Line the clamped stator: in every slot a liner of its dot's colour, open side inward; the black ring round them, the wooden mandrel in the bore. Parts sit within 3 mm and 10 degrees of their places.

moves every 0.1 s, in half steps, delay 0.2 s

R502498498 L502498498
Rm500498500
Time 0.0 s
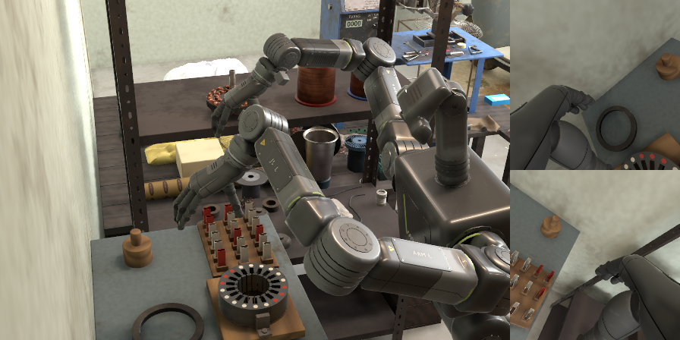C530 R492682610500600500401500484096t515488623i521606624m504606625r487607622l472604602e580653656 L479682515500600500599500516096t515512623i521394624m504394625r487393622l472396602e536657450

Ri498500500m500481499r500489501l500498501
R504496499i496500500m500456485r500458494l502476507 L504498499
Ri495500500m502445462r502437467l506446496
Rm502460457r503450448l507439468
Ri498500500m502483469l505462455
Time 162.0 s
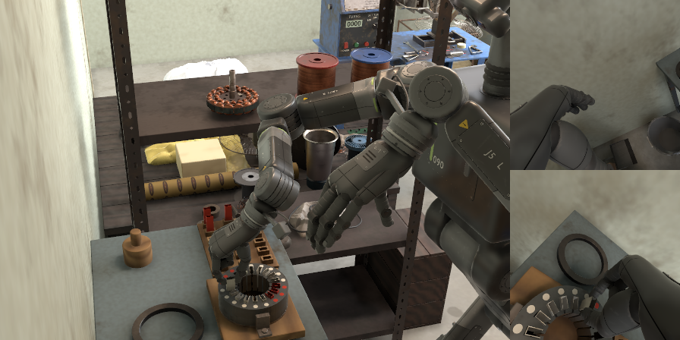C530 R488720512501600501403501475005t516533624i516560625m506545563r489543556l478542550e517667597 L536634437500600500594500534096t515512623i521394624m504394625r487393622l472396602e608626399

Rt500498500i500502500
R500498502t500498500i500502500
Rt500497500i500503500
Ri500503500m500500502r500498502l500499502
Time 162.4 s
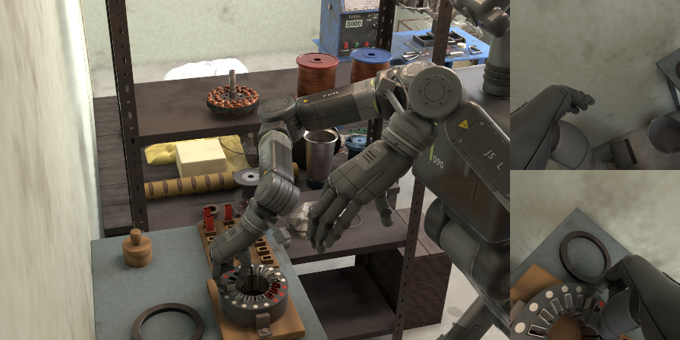C530 R488722512501600501403501475008t515531624i515563625m506545563r491543556l478542550e517669597 L536634437500600500594500534096t515512623i521394624m504394625r487393622l472396602e608626399

Rt500498500m500497504r499498504l500499503
R500486502m500499507l501498506
R501472504t500499500i499501500m500500504r500499507l500499504
R496460526m500500503r500499505
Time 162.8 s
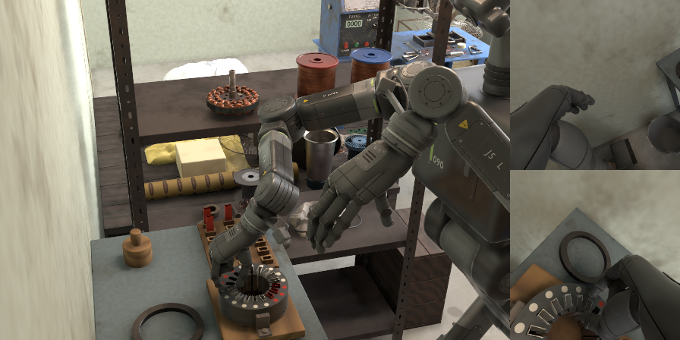C530 R488722512501600501403501475011t515528624i515566625m506543566r490541559l478541553e517669597 L536634437500600500594500534096t515512623i521394624m504394625r487393622l472396602e608626399

R490456556m500500502r500500504l500500502
R480466593m500500502r500500502
R476484620m500500502e531472610
R472496636m500500502l501500502e544468621
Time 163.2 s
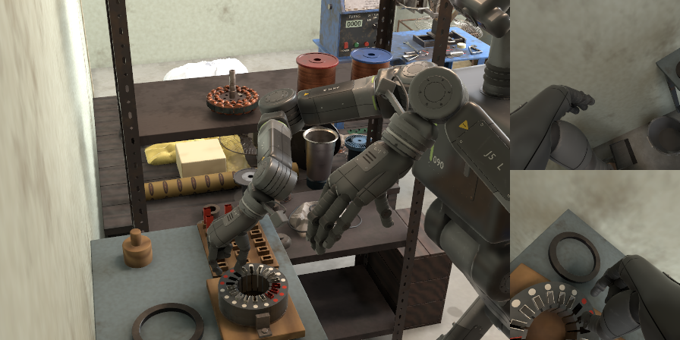C530 R487715518501600501403501475012t515527624i515567625m506543570r490540565l478540557e518666602 L536634437500600500594500534096t515512623i521394624m504394625r487393622l472396602e608626399

R470498640m500500502e555468617
R472498638498500502500m500500502e564468609
R471498634m500501502l500499501
R475500625
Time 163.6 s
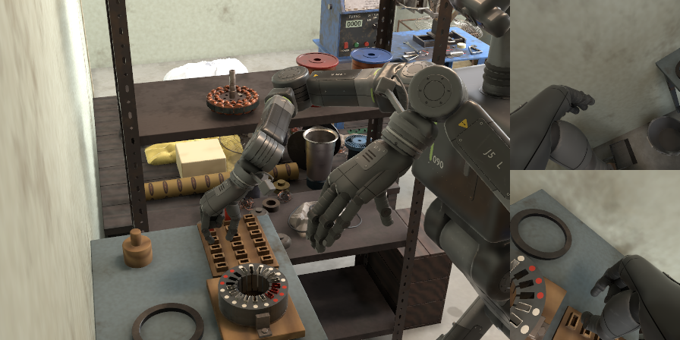C530 R481714545501600501403501475012t515527624i515567625m507543572r490540566l479540559e526660624 L536634438500600500594500534096t515512623i521394624m504394625r487393622l472396602e608626399

R474498613
R479508597
R482516582
R488524562
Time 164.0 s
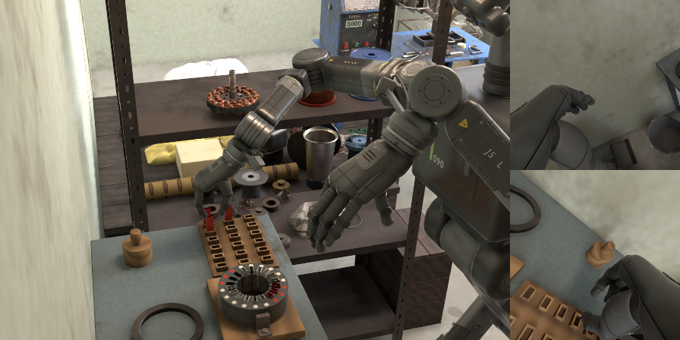C530 R476714569500600500403500475013t515527624i515567625m507543574r490540566l478539560e539654641 L536634438500600500594500534096t515512623i521394624m504394625r487393622l472396602e608626399

R490528547
R494524528
R498518517500500500500
R499508506
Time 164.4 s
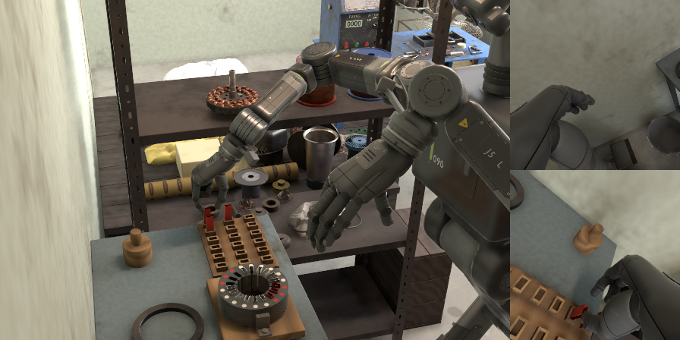C530 R473719581500600500403500475013t515527624i515567625m507543574r490540566l478539560e545652647 L536634438500600500594500534096t515512623i521394624m504394625r487393622l472396602e608626399

hold
hold
R502498500
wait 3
R502498498
hold
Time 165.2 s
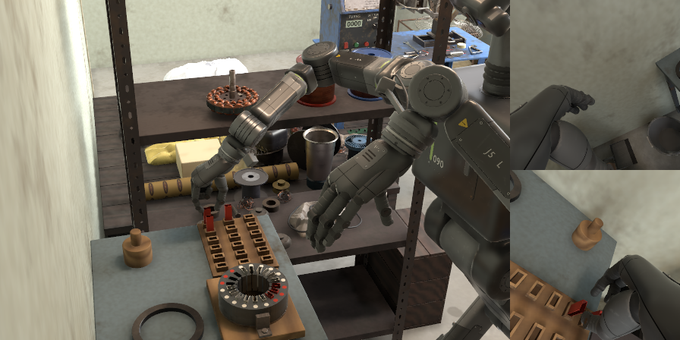C530 R473721582500600500403500475013t515527624i515567625m507543574r490540566l478539560e546652647 L536634438500600500594500534096t515512623i521394624m504394625r487393622l472396602e608626399

hold
R502498498
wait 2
R502518500
R502536500t500502500i500497500
R502536500t501505500i501494500
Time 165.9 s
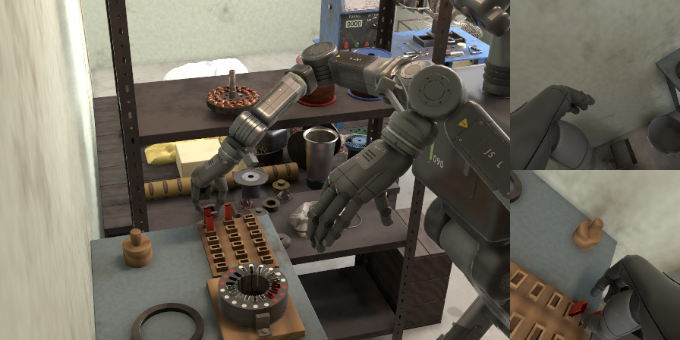C530 R473721582500600500403500475013t515527624i515567625m507543574r490540566l478539560e545652647 L536634438500600500594500534096t515512623i521394624m504394625r487393622l472396602e608626399

R502520500
Rt500501500
R502500500t500505499i501494498m500500499r500500499l501500498
Rt501510497i502490496m500500497r500500497
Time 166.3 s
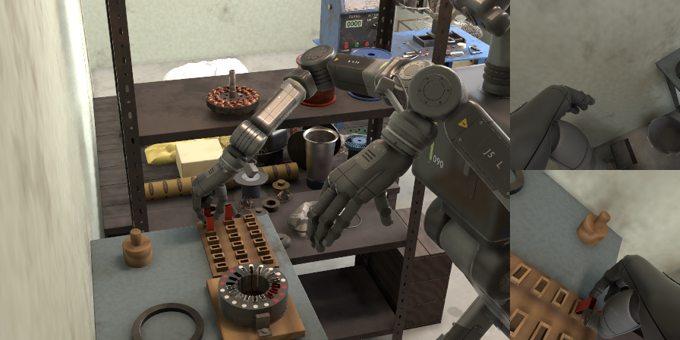C530 R473728582500600500403500475007t515531624i516562626m507543574r490540566l478539560e545654646 L536634438500600500594500534096t515512623i521394624m504394625r487393622l472396602e608626399

Ri501491497l501500497
Rm500500497r500500497
R500490500m500500497r500500497l501500497
R500478500m500500497r500500497
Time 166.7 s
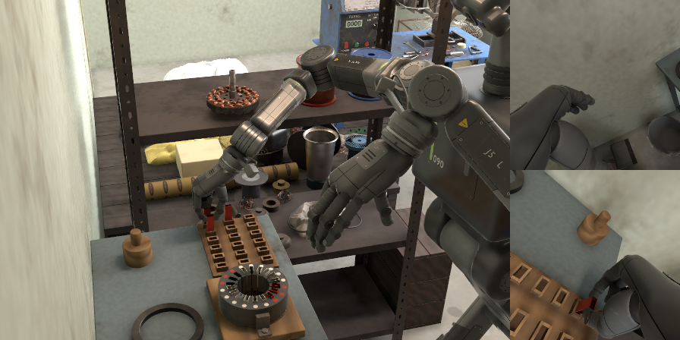C530 R473728582500600500403500475004t515532624i516560625m507544571r490540563l479539557e545654646 L536634438500600500594500534096t515512623i521394624m504394625r487393622l472396602e608626399

R500456500m500500497r500500497l500500498
R502434500m500500497r500500497l500500498
R506414488498502498500
R508398472492508494500m500500497r500501498l500501498
